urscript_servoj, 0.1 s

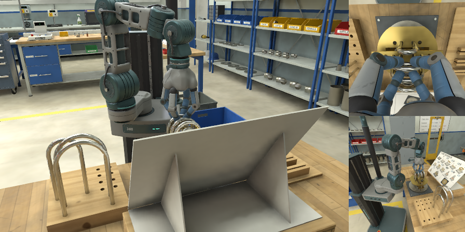R joints 10 -63 -7 116 0 71 -13, 394 197 222, 0 0 -100, 41 91 -1, 22, tips 0 -22 157, 23 0 157, 0 19 157, -20 0 157. Torso joints 578. Base. Camera 1240 204 561, -93 -3 -37, -2 100 -2
servoj([0.1791, -1.1041, -0.1248, 2.0256, 0.0007, 1.2460, -0.2241])
rq_move(220)
set_thumb([0.000, -0.022, 0.157])
set_index([0.023, 0.000, 0.157])
set_middle([0.000, 0.019, 0.157])
set_ring([-0.020, 0.000, 0.157])
set_torso([0.578])
set_base([0.000, 0.000, 0.0000])

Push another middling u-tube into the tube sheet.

servoj([0.1794, -1.1038, -0.1234, 2.0255, 0.0010, 1.2446, -0.2248])
rq_move(214)
set_index([0.022, 0.000, 0.157])
set_middle([0.000, 0.022, 0.157])
set_ring([-0.023, 0.000, 0.157])
set_base([0.000, 0.000, -0.0001])
